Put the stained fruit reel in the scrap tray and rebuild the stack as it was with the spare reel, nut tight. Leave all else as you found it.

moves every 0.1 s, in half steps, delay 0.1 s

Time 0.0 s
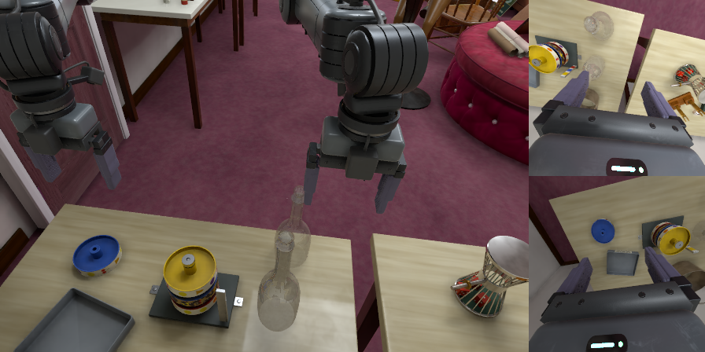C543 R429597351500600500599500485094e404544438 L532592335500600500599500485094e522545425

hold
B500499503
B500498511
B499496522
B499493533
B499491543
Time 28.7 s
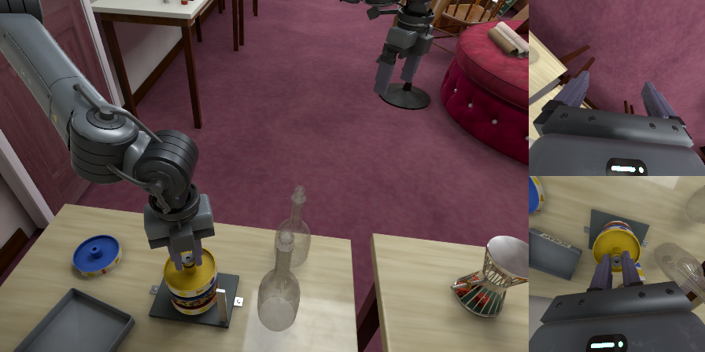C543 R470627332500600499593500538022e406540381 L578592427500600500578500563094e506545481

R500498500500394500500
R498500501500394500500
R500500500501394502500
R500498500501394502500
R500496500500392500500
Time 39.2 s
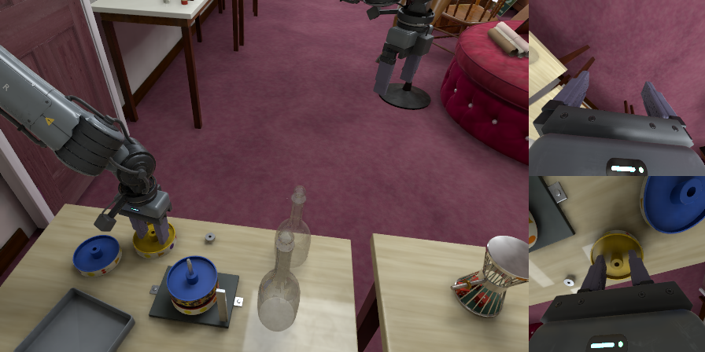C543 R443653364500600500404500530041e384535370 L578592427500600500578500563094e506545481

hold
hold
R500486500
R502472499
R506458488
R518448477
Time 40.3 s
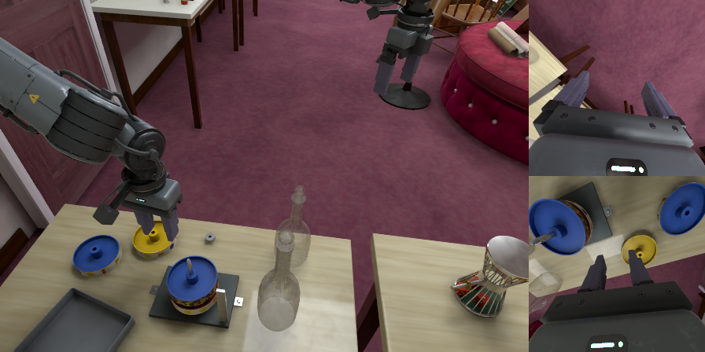C543 R454632351500600500404500530041e386530363 L578592427500600500578500563094e506545481

R552440439
R551456440
R545480446
R534516459
R524548471
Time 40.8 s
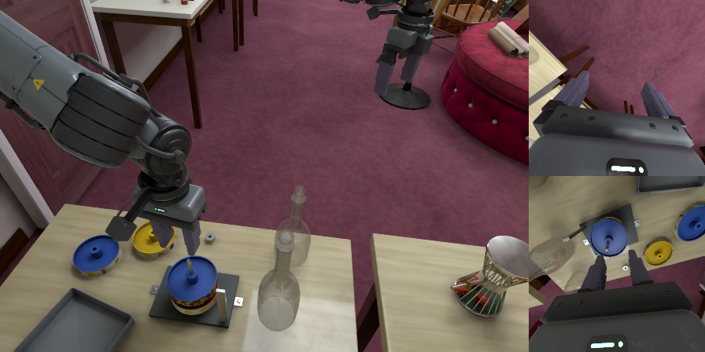C543 R468621334500600500405500530041e400524356 L578592427500600500578500563094e506545481

R512572486
R504582495
R500566500
R500540500499500498460
R499518498
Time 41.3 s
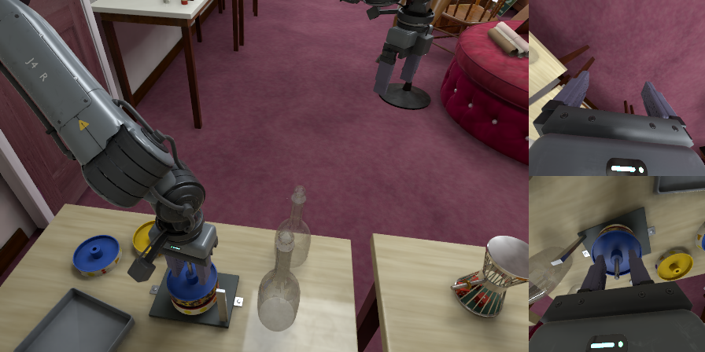C543 R470639332500600501404500530041e416525361 L578592427500600500578500563094e506545481

R499508498
hold
hold
hold
hold
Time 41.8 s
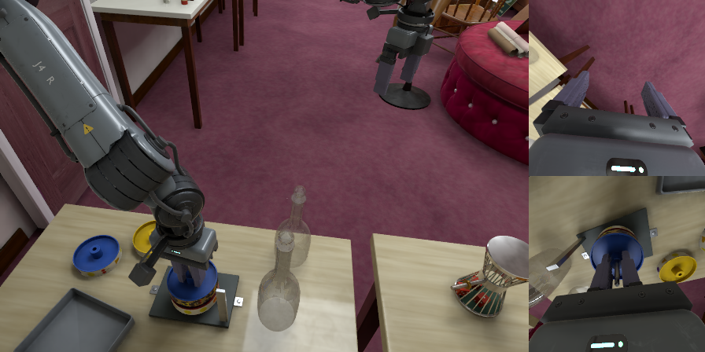C543 R470640332500600500404500530021e419525362 L578592427500600500578500563094e506545481

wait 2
R500488500
R500472500
R500446500
R500422500
R499408498
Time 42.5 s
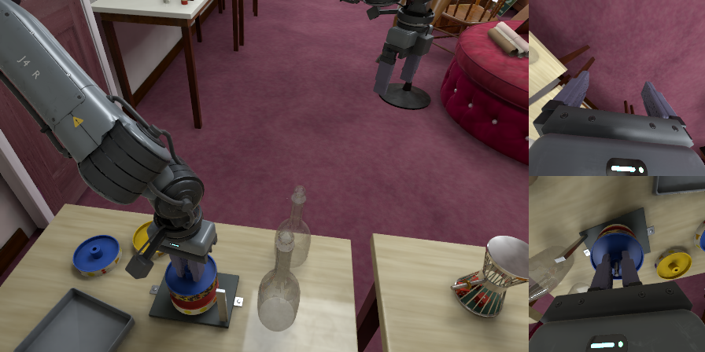C543 R470634332500600500405500530020e412525359 L578592427500600500578500563094e505545481

R497404500
R488414496
R476430490
R458462483
R442496477
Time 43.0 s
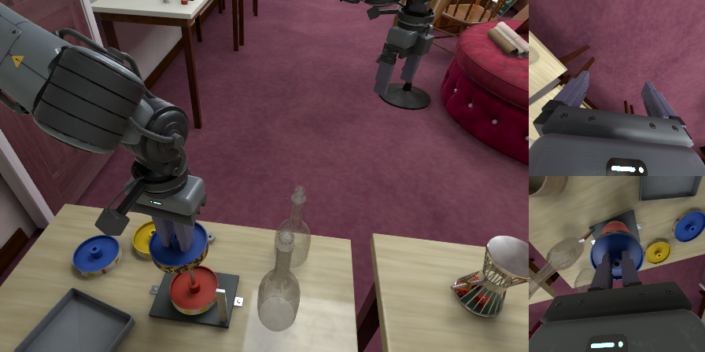C543 R467610331500600500405500530020e400521353 L578592427500600500578500563094e506545481

R430528474
R425548470
R424556468
R425558467
R424558468
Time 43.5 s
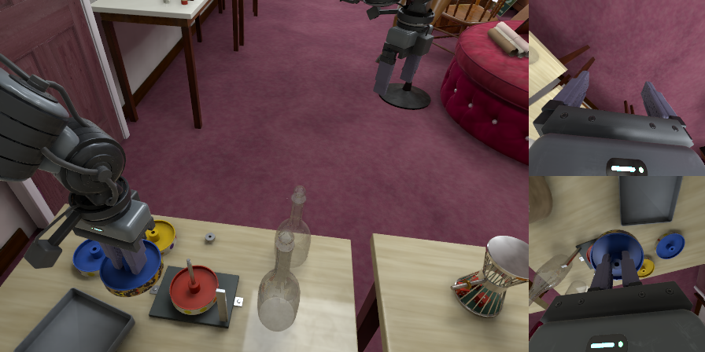C543 R449618323500600501405500530020e387520352 L578592427500600500578500563094e505545481

R424558468
R424556468
R429554469
R441548476
R458542483
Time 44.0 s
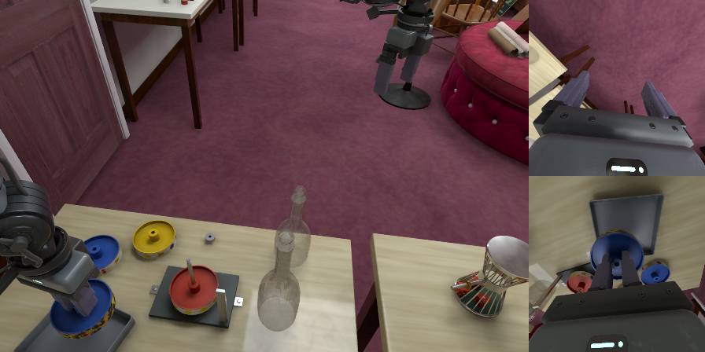C543 R428634314500600501405500530020e382521354 L578592427500600500578500563094e506545481

R479534491
R493526497
R500514500
R500504500
hold
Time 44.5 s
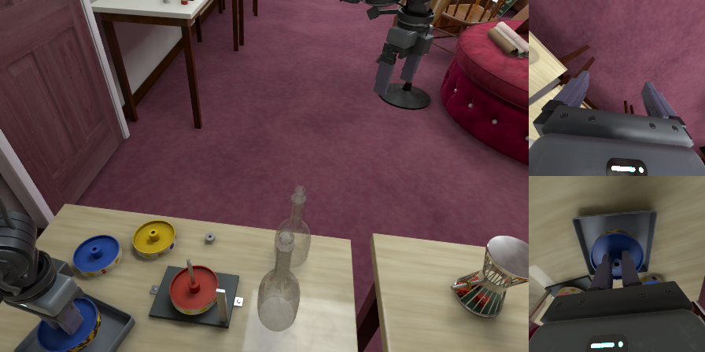C543 R422643312500600500404500530020e387523355 L578592427500600500578500563094e506545481

hold
R502510499
R502524499
R503534500
R502536496497500500500
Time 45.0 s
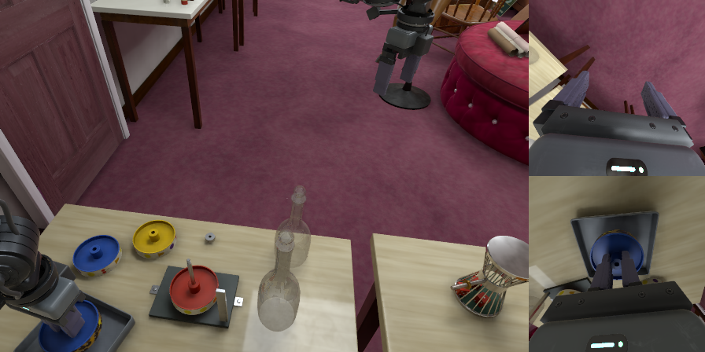C543 R422646312500600500405500530020e391524355 L578592427500600500578500563094e506545481

R503524483494500499500e574506514
R499518496498500501521e558504513
R495516513504500502500
R495508511
hold
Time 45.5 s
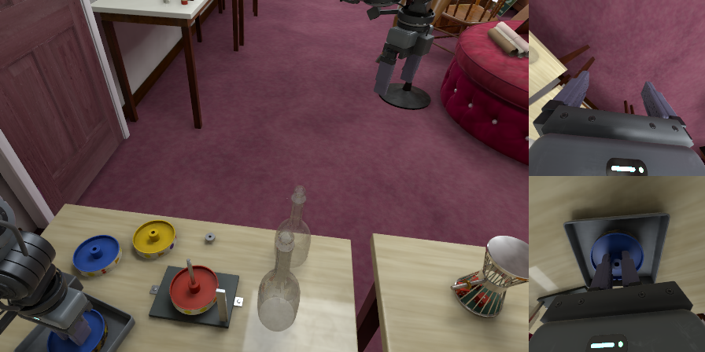C543 R422652312500600500404500530020e407525358 L578592427500600500578500563094e506545481

hold
hold
hold
hold
R505480477494500499504e464500494
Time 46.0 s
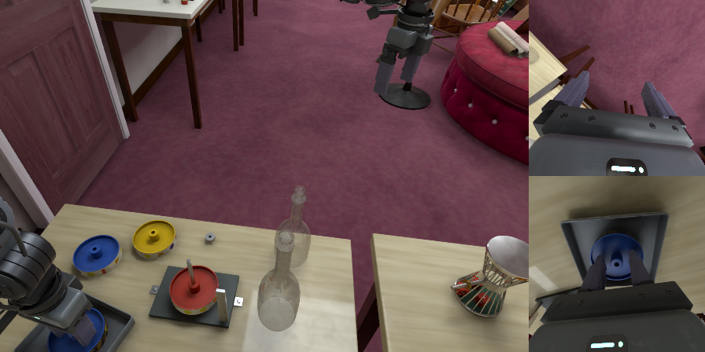C543 R422653312500600500405500530041e407526359 L578592427500600500578500563094e506545481

R504472492497500500500e425498487
R493466522506500501500e399496488
R491456529
R495444521
R497442534
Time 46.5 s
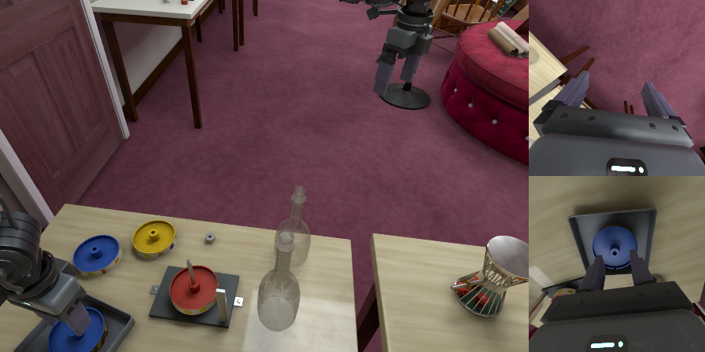C543 R421643314500600500405500530045e387525356 L578592427500600500578500563094e506545481

R496452557500500500500
R491476580
R490496593
R488510597
R488516594
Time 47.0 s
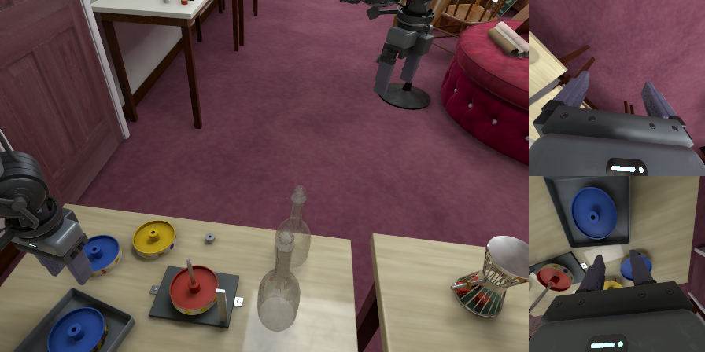C543 R419635333500600500405500530045e365522360 L578592427500600500578500563094e506545481

R488516587
R490516576
R493520549
R497526527
R500528510
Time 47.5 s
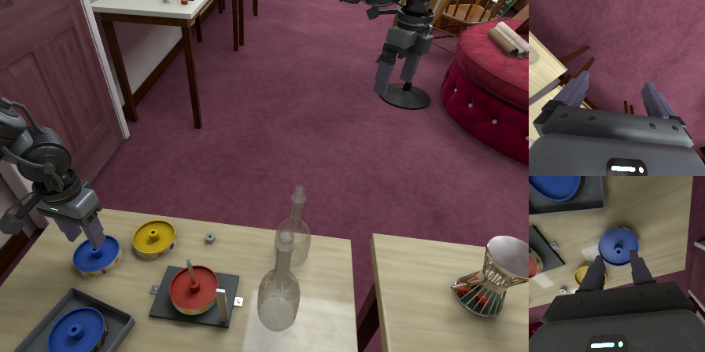C543 R416640353500600500405500530045e357523367 L578592427500600500578500563094e506545481

R501524502
R499512498
hold
R500500500
hold
hold
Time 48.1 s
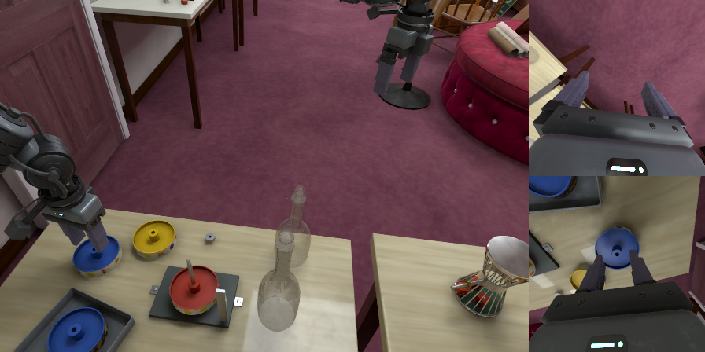C543 R416644353500600500405500530045e359525368 L578592427500600500578500563094e506545481

R500508500
R500518500
R501528502
R500536500
R498530501
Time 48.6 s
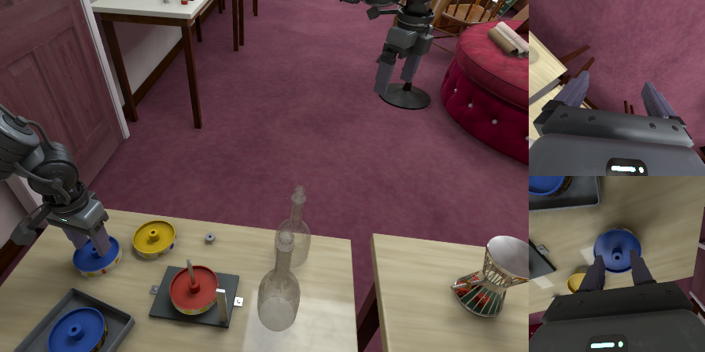C543 R416649353500600500405500530045e361527369 L578592427500600500578500563094e506545481

R498520501500500500460
R500512500500500500460
R502506499500500500460
hold
hold
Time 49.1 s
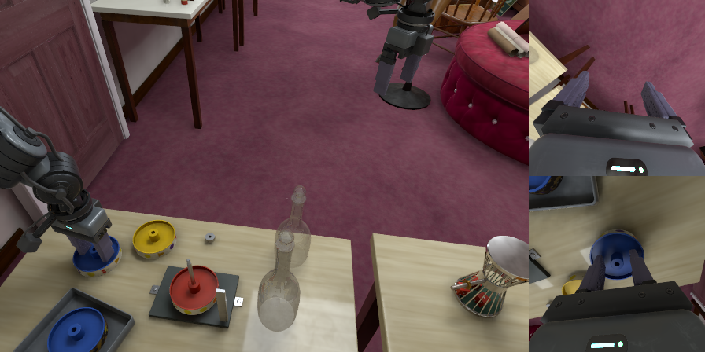C543 R416654353500600500405500530042e364529370 L578592427500600500578500563094e506545481

R500500500500500500465
hold
hold
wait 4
R504486499
R509470496
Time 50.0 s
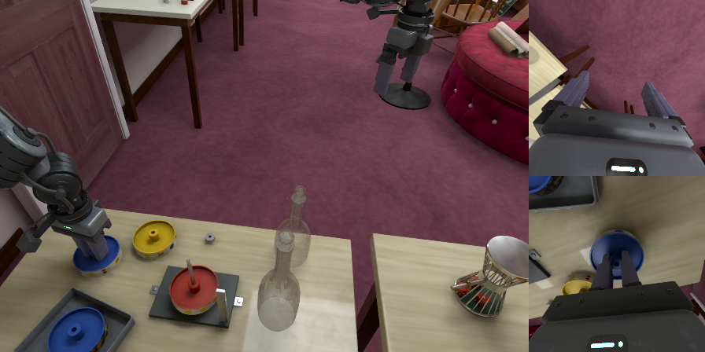C543 R416653354500600500405500530019e364529370 L578592427500600500578500563094e506545481

R530456486
R555446478
R572440471
R579436469500500500500
R580434468
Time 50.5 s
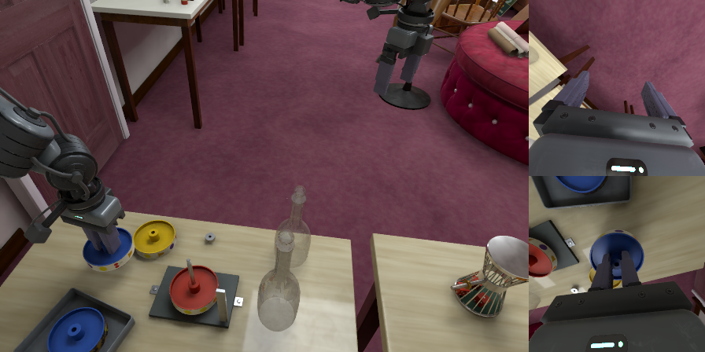C543 R429639348500600500405500530019e366528366 L578592427500600500578500563094e506545481

R580434468
R580434468
R580434468
R580434468
R579436469
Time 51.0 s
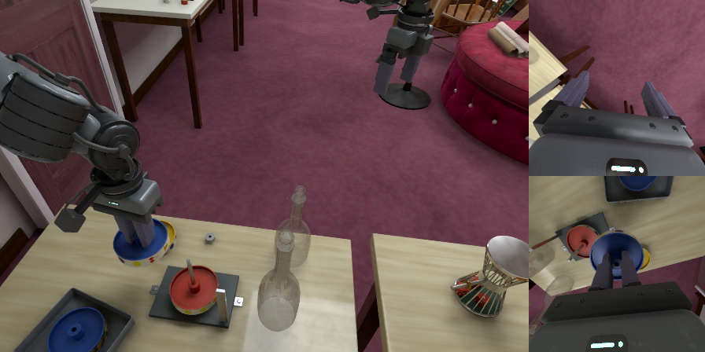C543 R451621339500600500405500530019e381527360 L578592427500600500578500563094e506545481

R574444470
R566458473
R551492479
R534522486
R518534495
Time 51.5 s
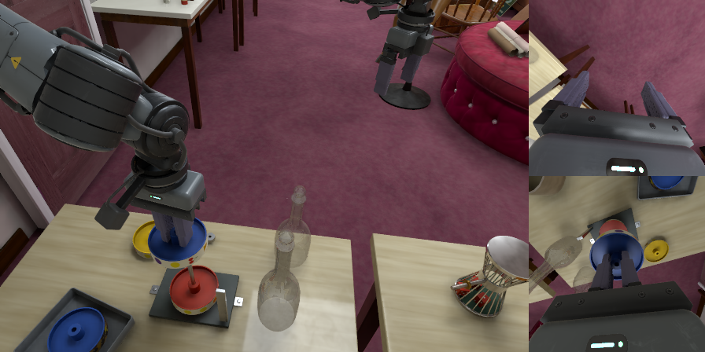C543 R469612332500600500405499530019e400524355 L578592427500600500578500563094e506545481

R506532498
R500518500
hold
R499500498
hold
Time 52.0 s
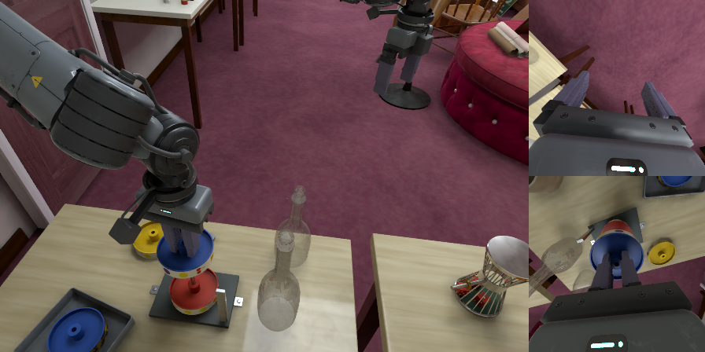C543 R470617332500600500405500530019e404524356 L578592427500600500578500563094e506545481

R500502500
R501510502
R501520502
R500526500
R499528498
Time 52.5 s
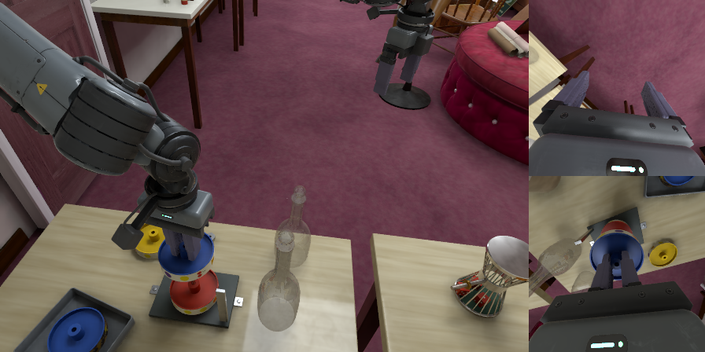C543 R470620332500600500405500530019e405525357 L578592427500600500578500563094e506545481

R500526500
R500520500
R500510500
hold
hold
